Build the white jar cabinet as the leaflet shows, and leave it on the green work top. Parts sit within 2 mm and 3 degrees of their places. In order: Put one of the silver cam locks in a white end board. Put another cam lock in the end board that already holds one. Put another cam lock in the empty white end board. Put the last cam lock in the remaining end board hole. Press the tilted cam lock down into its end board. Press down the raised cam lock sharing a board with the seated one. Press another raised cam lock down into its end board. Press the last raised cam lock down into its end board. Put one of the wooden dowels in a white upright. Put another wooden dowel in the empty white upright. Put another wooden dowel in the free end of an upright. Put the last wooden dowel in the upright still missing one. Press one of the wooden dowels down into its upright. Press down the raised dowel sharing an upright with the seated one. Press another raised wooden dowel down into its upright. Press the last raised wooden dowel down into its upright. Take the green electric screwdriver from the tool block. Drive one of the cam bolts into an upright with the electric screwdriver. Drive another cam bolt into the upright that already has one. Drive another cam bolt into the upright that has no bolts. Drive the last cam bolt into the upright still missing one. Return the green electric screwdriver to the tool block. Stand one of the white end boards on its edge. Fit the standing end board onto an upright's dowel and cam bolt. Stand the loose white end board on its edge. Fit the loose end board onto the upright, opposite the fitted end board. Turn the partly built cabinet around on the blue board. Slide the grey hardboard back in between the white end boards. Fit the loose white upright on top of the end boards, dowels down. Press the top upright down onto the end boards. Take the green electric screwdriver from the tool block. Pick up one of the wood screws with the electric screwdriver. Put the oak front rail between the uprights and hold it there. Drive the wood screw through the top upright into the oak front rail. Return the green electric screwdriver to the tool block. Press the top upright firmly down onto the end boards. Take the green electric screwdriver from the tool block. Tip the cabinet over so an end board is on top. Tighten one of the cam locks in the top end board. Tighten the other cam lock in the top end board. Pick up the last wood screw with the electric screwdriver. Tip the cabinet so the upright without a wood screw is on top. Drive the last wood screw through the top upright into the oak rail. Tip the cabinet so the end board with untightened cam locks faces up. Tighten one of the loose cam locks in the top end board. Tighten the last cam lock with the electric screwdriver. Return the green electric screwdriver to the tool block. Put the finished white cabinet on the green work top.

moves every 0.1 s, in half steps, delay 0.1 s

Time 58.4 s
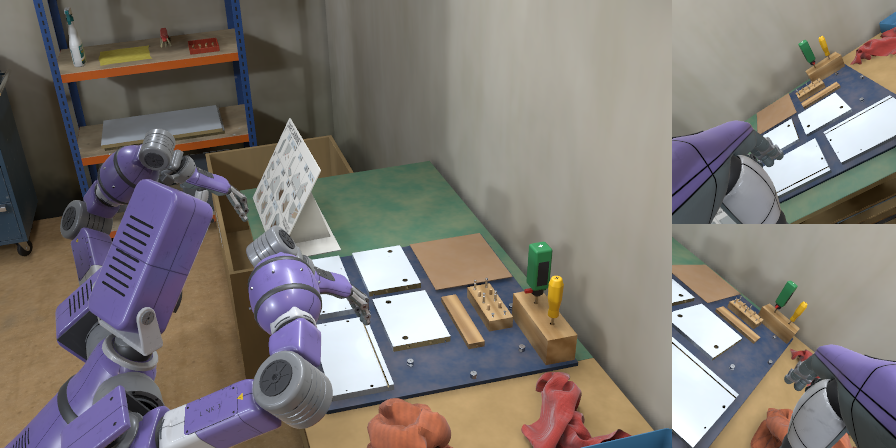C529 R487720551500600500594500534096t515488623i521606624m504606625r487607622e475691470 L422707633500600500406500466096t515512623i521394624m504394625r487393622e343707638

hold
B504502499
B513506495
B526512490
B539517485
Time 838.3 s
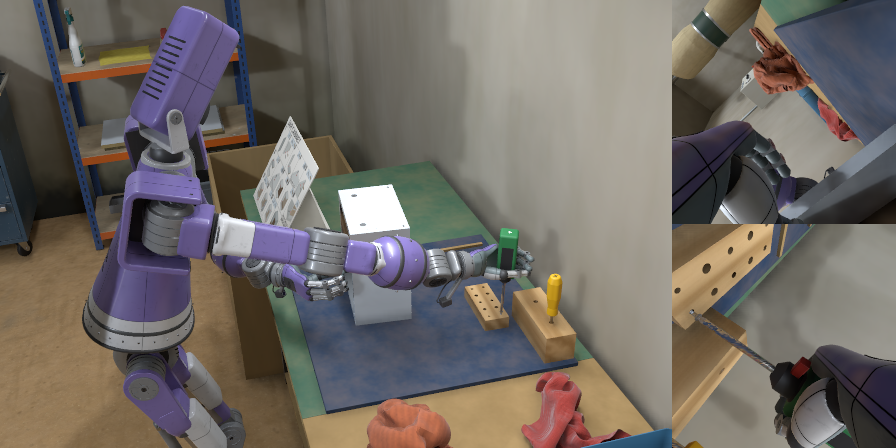C529 R596744621593510465534508594000t515546620i521558620m504547623r487561622e483702586 L489751632598486512488500599046t515484624i521423625m504422625r488423622e392745707

hold
hold
R497500500498500499500
R497496500
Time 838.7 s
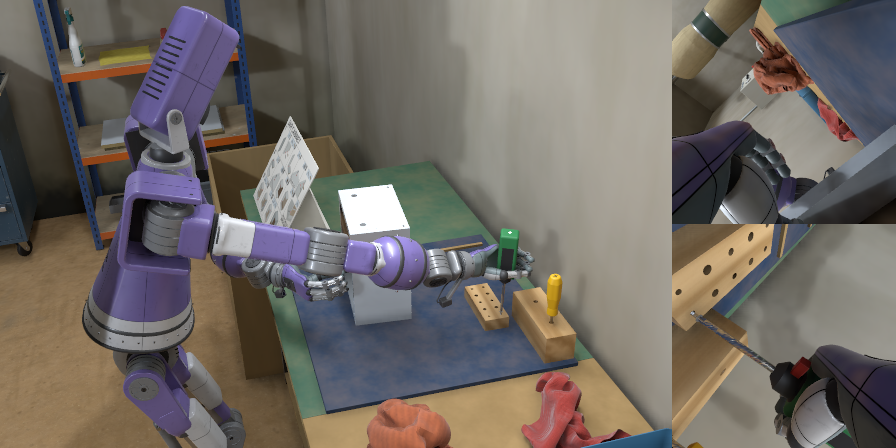C529 R596745621593511465534508594000t515546620i521558620m504547623r487561622e483703586 L489751632598486512488500599046t515484624i521423625m504422625r488423622e392745707

R496492499499500494500
R493488499501500493500
R491482498502500491500
R493480496
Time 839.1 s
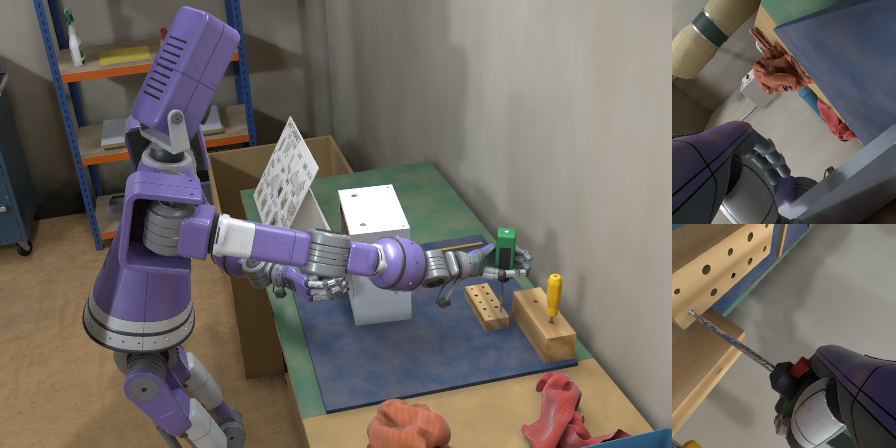C529 R595744621593508465534508594000t515546620i521558620m504547623r487561622e484702583 L489751632598486512488500599046t515484624i521423625m504422625r488423622e392745707

R496478499500500497500
R498476499
R499486502
hold
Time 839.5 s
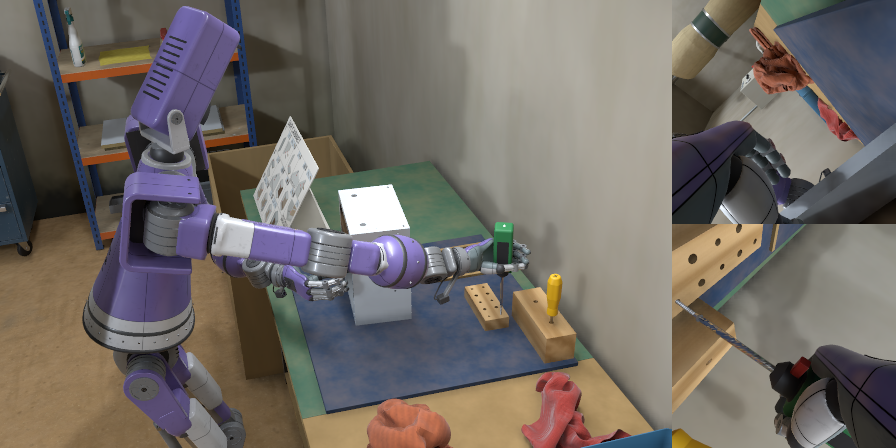C529 R594739620594505465534506594000t515546620i521558620m504547623r487561622e485699579 L489751632598486512488500599046t515484624i521423625m504422625r488423622e392745707

hold
R501474498 L496502502
R501448498e512458476 L492502501
R500428500e514442470
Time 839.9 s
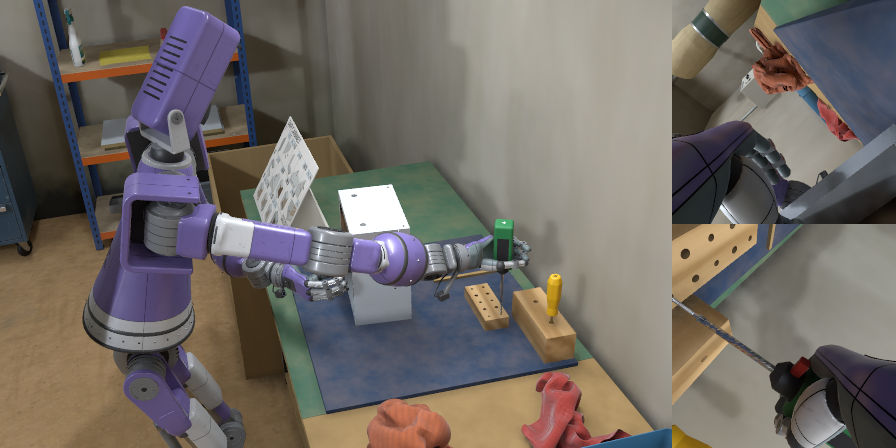C529 R595735620594505465534506594000t515546620i521558620m504547623r487561622e486697577 L489751632598486512488500599046t515484624i521423625m504422625r488423622e391745707

R497426500e511442470
R493412499e508434462
R487398497502498501500i500495499r501499499e504424457
R483396496502496501500e502422460
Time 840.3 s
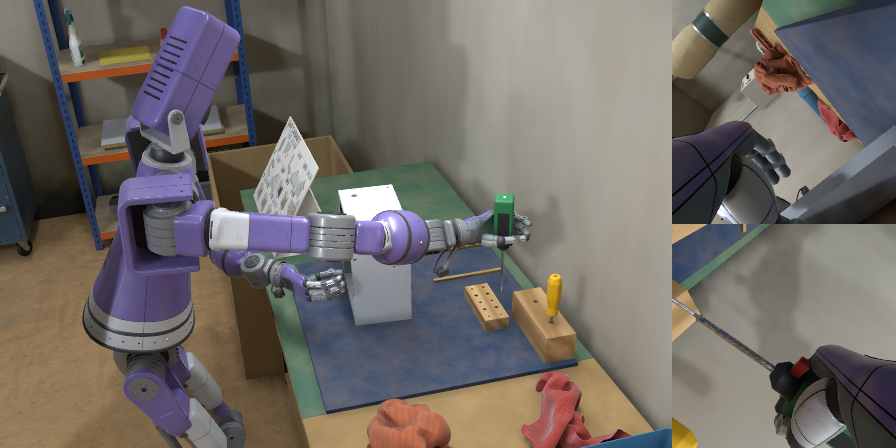C529 R594718620594505465534506594000t515546620i521558620m504547623r487561622e488685571 L488751632598486512488500599046t515484624i521423625m504422625r488423622e391745707

R483392496e495420465
R483392496500496500500r500496499e491422470
R478392498e487422471
R467400496500494503500e481424464
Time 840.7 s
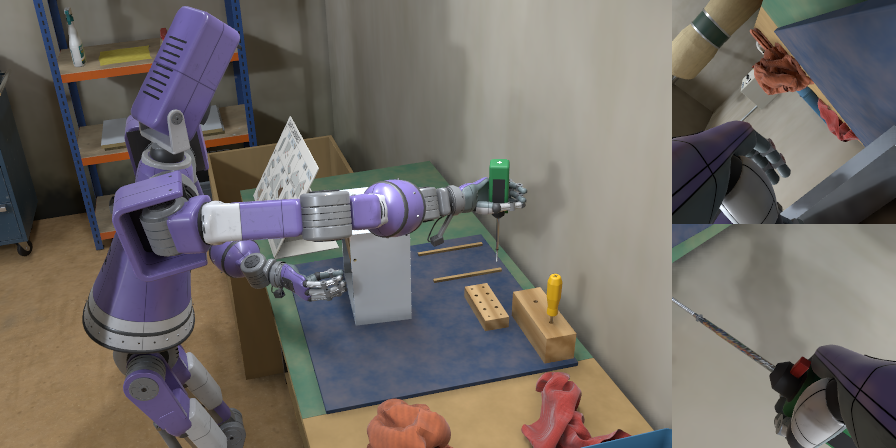C529 R590696620595505468531506595000t515546620i521559621m504547623r488559621e487669563 L488751632598486512488500599046t515484624i521423625m504422625r488423622e391745707

R449412492500490503500m501487493r500505502e474432450
R428430487502486501500r499508502e467442434
R410460483502484501500e463462423
R399480481502482501500r500498499e458476416
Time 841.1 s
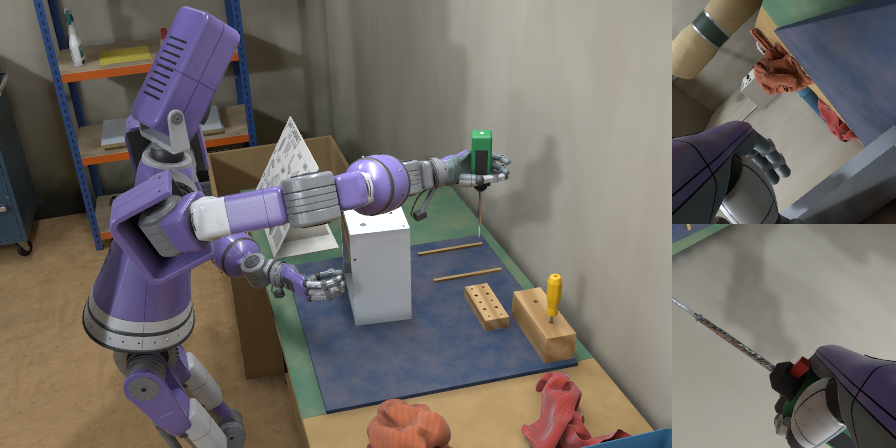C529 R578680618597506476524506597000t515546620i521559621m504547622r487563622e482654552 L488751632598486512488500599046t515484624i521423625m504422625r488423622e391745707

R393492482499480502500m501488494r501490496
R393500482499480502500
R402502484500482503500r500497499
R415500487502484501500m501487493r500505503
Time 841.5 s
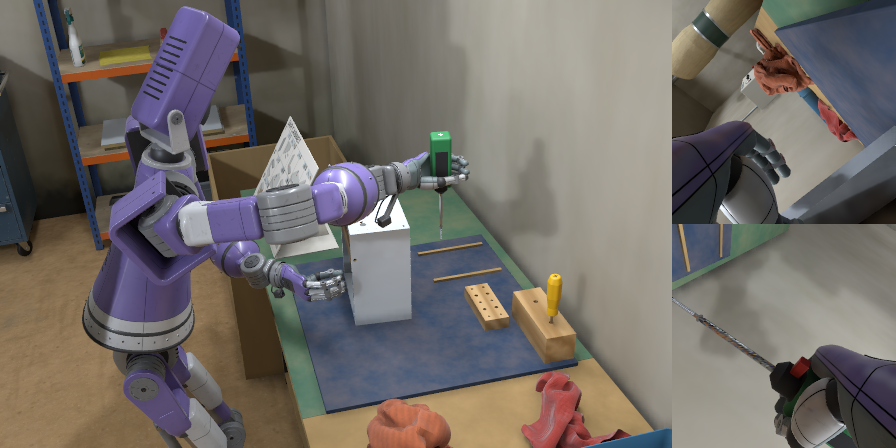C529 R556679615599506490510507599000t515546620i521559621m504547623r488555619e473652535 L488751632598486512488500599046t515484624i521423625m504422625r488423622e391745707

R440500492502488501500i500494498r499508503e469502459
R468500495
Rr500501500
Ri499495499r501493498
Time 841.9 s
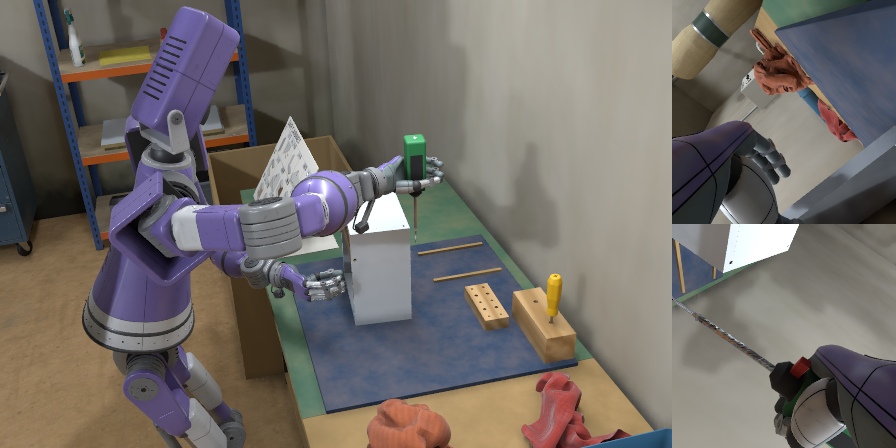C529 R545678613600506497503506600000t515546620i521558620m505547623r487563622e466653526 L488751632598486512488500599046t515484624i521423625m504422625r488423622e391745707

hold
Rr500497499
Ri500494498r499508502
L507500501
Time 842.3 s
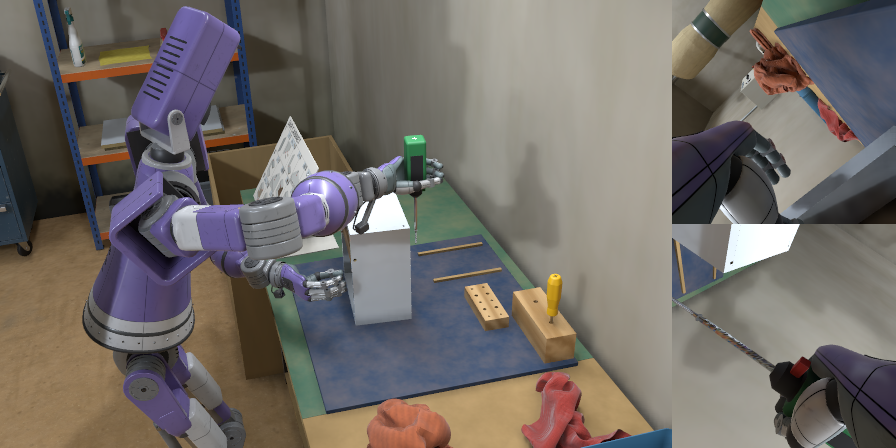C529 R545678613600506496503506600000t515546620i520559621m505547623r488557621e466653526 L488751632598486512488500599046t515484624i521423625m504422625r488423622e391745707

Rr500503501 L522498502
Ri500495499r501492497 L536496504
L547494505
Rr501495498 L552494506
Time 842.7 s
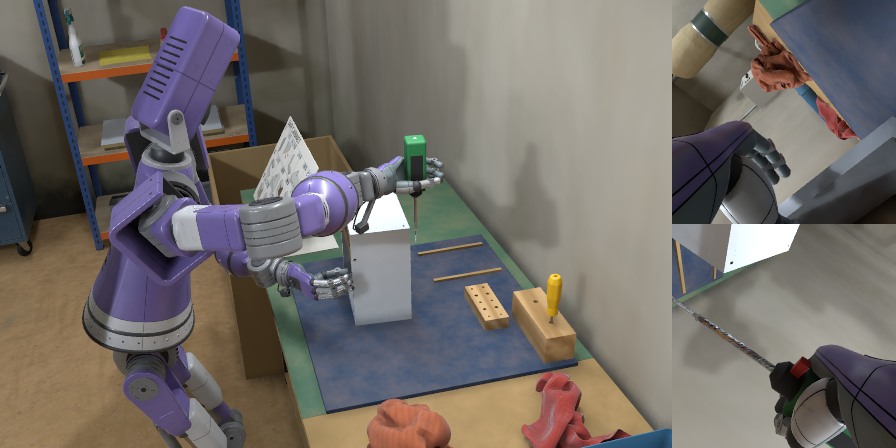C529 R545679614600506496503506600000t516546620i521559621m505547623r488559621e466653526 L494750632598486512488500599046t515484624i521423625m504422625r488423622e393746706

Rr500504502 L556492507
L553492508
L546492507
L529496503
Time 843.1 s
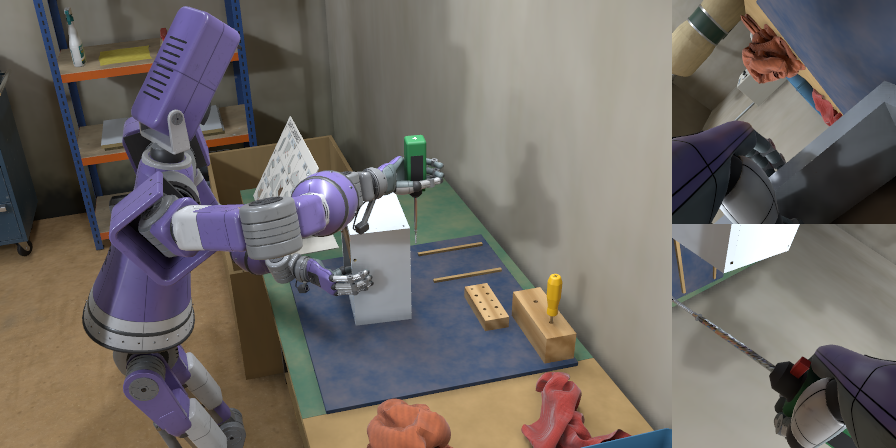C529 R545679614600506496503506600000t516546620i521559621m505547623r488560622e466653526 L505749634598486512488500599046t515484624i521423625m504422625r488423622e401746704

Rr500499500 L514498501
hold
hold
Ri499494498r500502500 Lt500495500i500505500m500505500r500505500
hold
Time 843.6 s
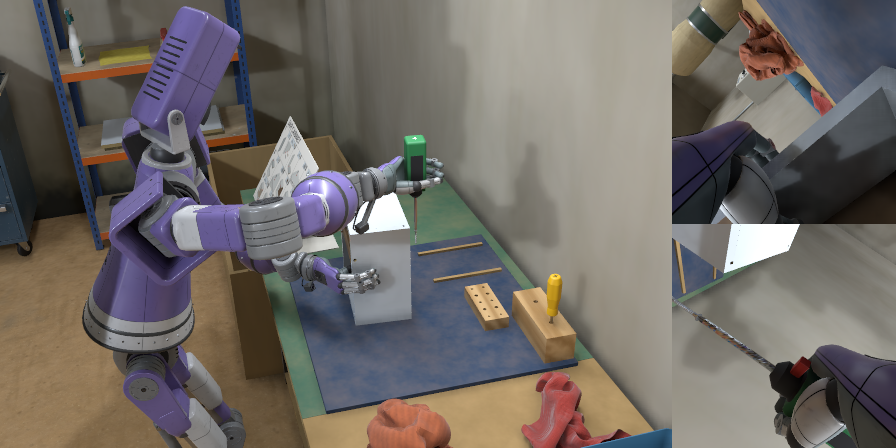C529 R545679614600506496503506600000t516546620i521559621m505547623r488560622e466653526 L508748634598486512488500599046t515484624i521423625m504422625r488423622e404746703

Lt500495500i500505500r500505500
Rt503536476r500495498 Lt500496500i500505500m500505500r500505500
Lt500496500i500504500m500505500r500505500
Li500505500r500505500
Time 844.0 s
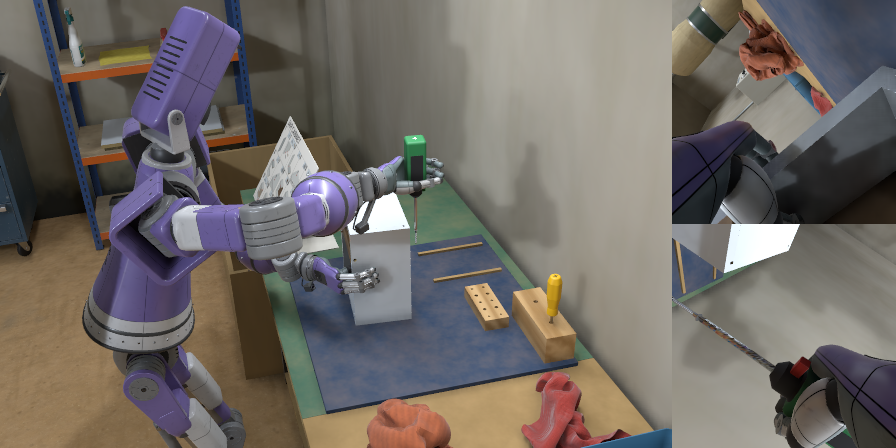C529 R545679614600506496503506600000t515546620i520558621m505547623r488562622e466653526 L508749634598486512488500599036t515479624i521428625m504427625r488428622e404746703

Rr500501501 Lt500496500i500505500m500505500r500505500
Rr500504502 Lt500496500i500505500m500505500r500505500
Rr500505502 Lt500496500i500505500r500505500
Lt500496500i500505500m500505500r500505500
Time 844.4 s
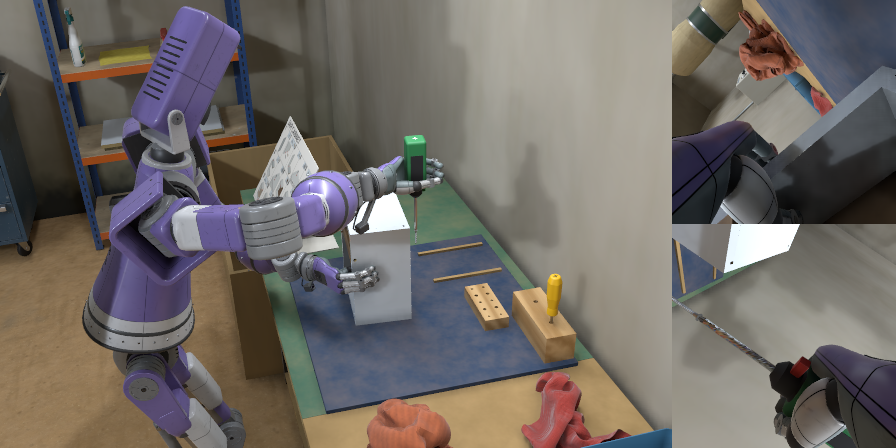C529 R545679614600506496503506600000t516546620i520558621m505547623r488559621e466653526 L508749634598486512488500599024t515474624i521435625m504434625r488435622e404746704

Rr499500500 Lt500496500i500505500m500505500r500505500
Rr500496499 Lt500496500i500505500r500505500
Lt500501500i500505500m500505500r500505500
Rr500501500 Li500505500m500505500r500505500
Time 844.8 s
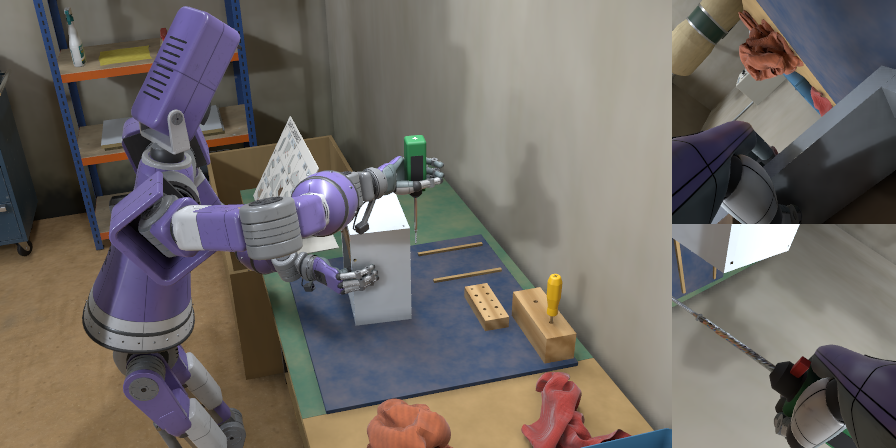C529 R545679614600506496503506600000t516546620i520558621m505547623r487562622e466653526 L508749634598486512488500599016t515471624i521440625m504439625r488440622e404746704

Rr500506502 Li499500500r499500500
Lt500498500i500502500m499500500r500501499
Rr500499500 Lt502477493i499511495m500504497r500503499
Ri500495499r500494498 Lt504460482i499523489m500510494r501506498
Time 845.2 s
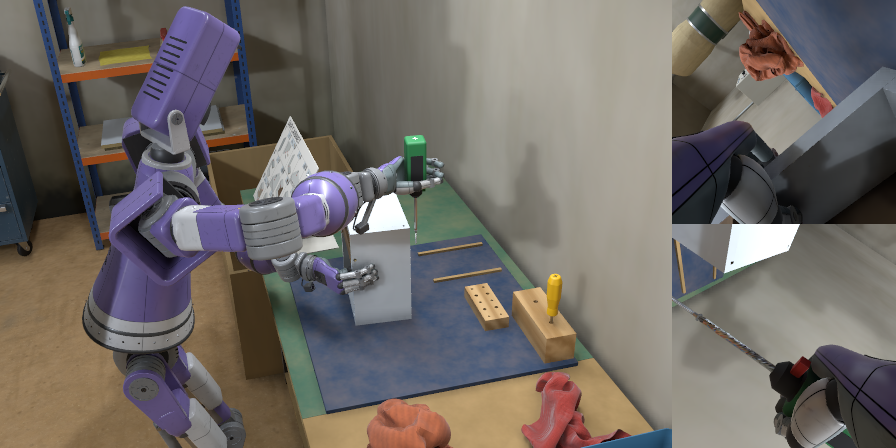C529 R545679613600506496503506600000t516546620i520558621m505547623r487563623e466653526 L508749634598486512488500599014t515473625i521443626m504443626r487443622e404746703

Lt507451471i498530483m501516492r501508497
Rr500501500 Lm501515492r501509496
Ri500494498r500506501 Li499531483m501516492
L500498500500500500500t507453471
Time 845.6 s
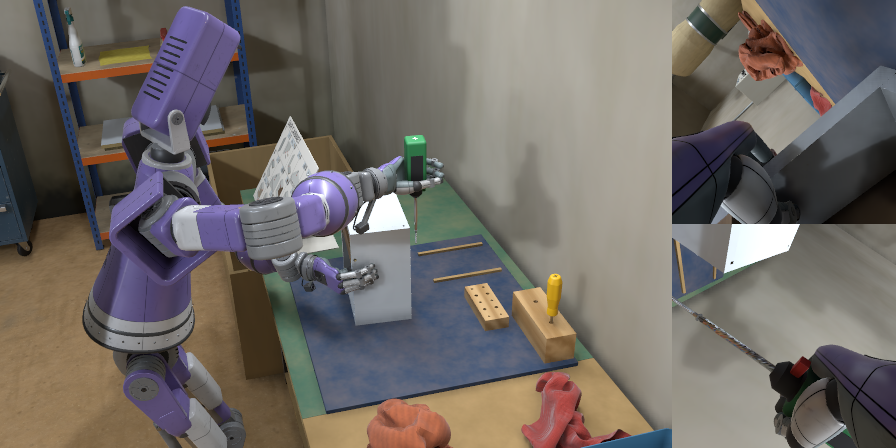C529 R545679614600506496503506600000t516546620i520559621m505547623r487559621e466653526 L508749634598486512488500599009t515468624i520444625m504444625r487443622e404746704

Rr500497499
Rt502536476i500495499r501491497 Li498530483
hold
Rr500499500
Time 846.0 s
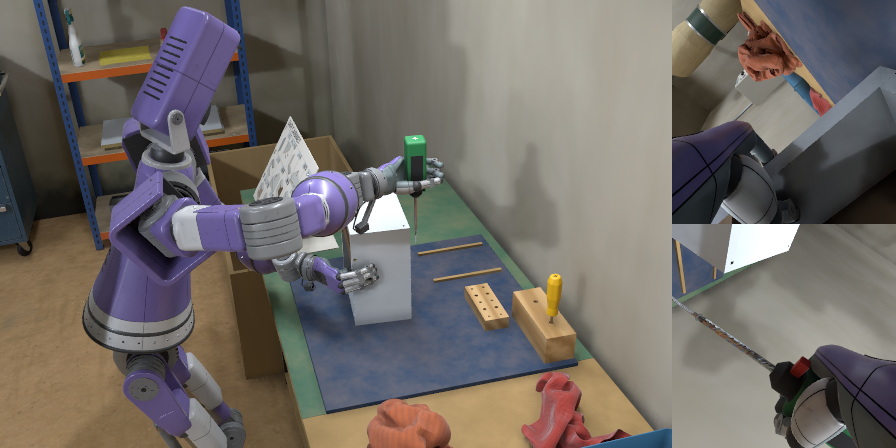C529 R545679613600506496503506600000t516546620i521558621m505547623r488560621e466653526 L508749634598487512488499599009t515469624i521445625m501444625r487444622e404746704

Ri500494498r499507503
hold
hold
Rr500499499 L500480503491500498500
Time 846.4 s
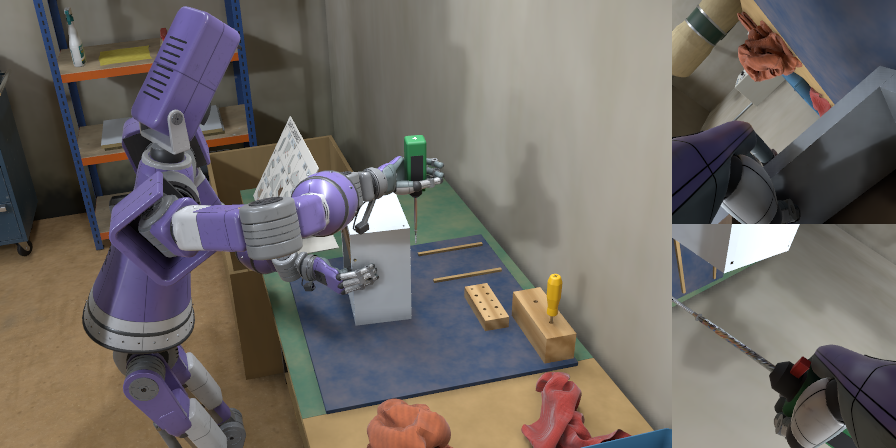C529 R545679613600506496503506600000t516546620i521558621m505547623r487562623e466653526 L508749634598487512488499599009t515469624i521445625m501444625r487444622e404746704

Ri499495499r500497499 L501464506483498496500e502498504
Rr501496498 L502448507475498495500
L501444506473498496500
Rr500499500 L499440507471498494500
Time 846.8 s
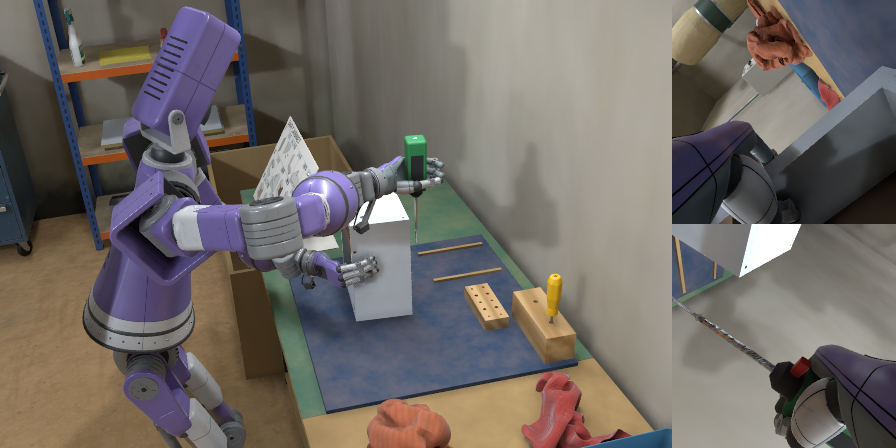C529 R545679614600506497503506600000t516546620i520559621m505547623r487560622e466653526 L508744636598487515487509599009t515469624i521445625m501445624r487444621e404745704

L500438510467498493500
L500440513467498493500
Ri500494498r500503501 L499448514467496493500
L499452517467496493500
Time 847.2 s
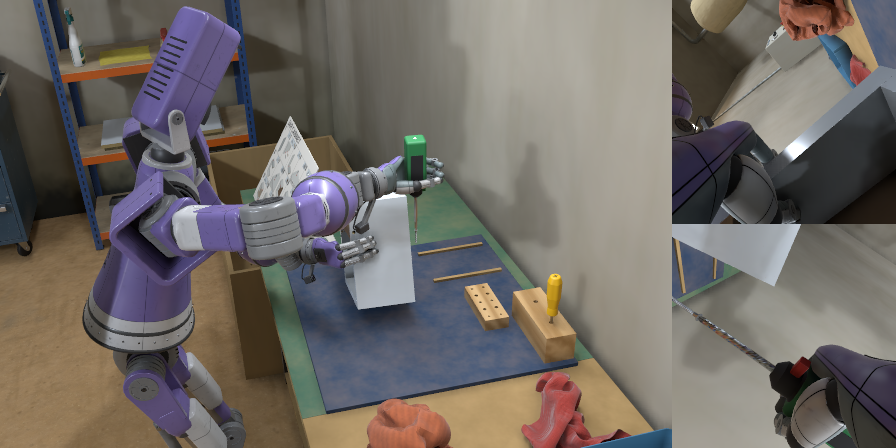C529 R545678614600506497503506600000t516546620i520559621m505547623r487560622e466653526 L508734638597487519486528595009t515469624i521445625m501445624r487445621e404746704

L498454519467498493500
Rr500498499 L498460519468498492500t506451470m504515492r501507497
L496462520468496492500
Rr500496499 L495466522467496493500
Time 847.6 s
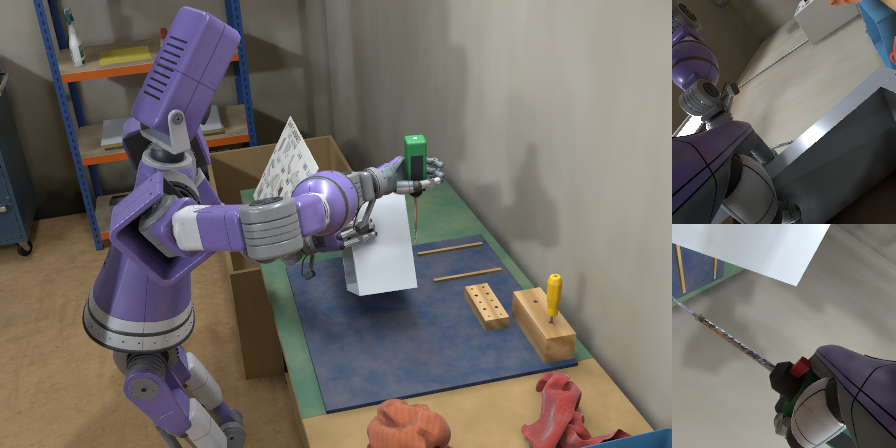C529 R545679614600506496503506600000t516546620i521558621m505547623r488562622e466653526 L508725642597489524485549586009t515470624i521446625m501445624r487445621e404746704

L495470522467498493500
Rr500501500 L495476525468498492500
Rr500506502 L497478526468496492500
L496484527468496492500
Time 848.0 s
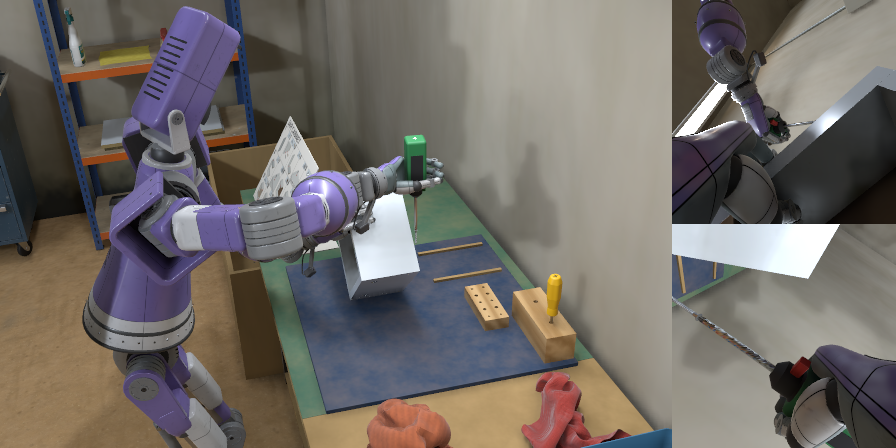C529 R545679614600506496503506600000t516546620i521558621m505547623r487559621e466653526 L507719647595491528485568572009t516469624i521445625m502445624r487446621e403746703

Rr500499500 L494488526468498492500t503451471m502513493r501505498
Ri500495499r500494498 L493486528469498490500t501451470i498531482r500502500
L490484531469496490500m502508495r500501500
Rr500501500 L489490532469496490500
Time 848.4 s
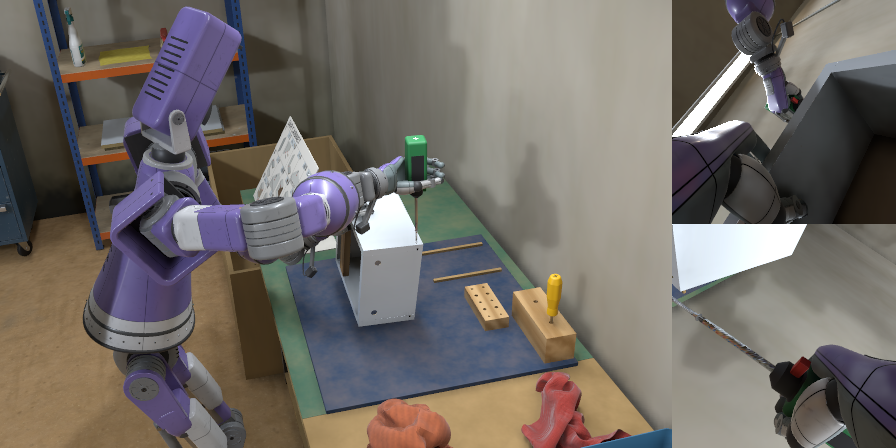C529 R545679614600506497503506600000t516546620i521558621m505547623r487561622e466653526 L507717654594494532488585551006t525469624i520444626m502452622r488452619e402747703

Rr500506502 L489498535470494489500t490452471i498532481m502503499r501502499
L492504535472494490500m501502499
Rr500499500 L492510535471496491500
Rr500494498 L489514532469496490500
